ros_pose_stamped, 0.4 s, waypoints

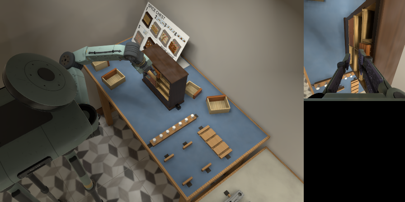R 662 81 223, 42 0 -91, 91 -1 42, 22. Base. Camera 98 -714 1339, 34 47 -82, 81 -59 0
pose: {position: {x: 0.6615, y: 0.0813, z: 0.2234}, orientation: {x: 0.693, y: 0.688, z: 0.151, w: 0.153}}
gripper: {position: 0.0225}
base: {forward: 0.0000, left: 0.0000, turn_left: 0.000}

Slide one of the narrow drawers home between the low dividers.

pose: {position: {x: 0.6802, y: 0.0818, z: 0.2241}, orientation: {x: 0.692, y: 0.689, z: 0.153, w: 0.154}}
base: {forward: -0.0001, left: 0.0000, turn_left: 0.000}
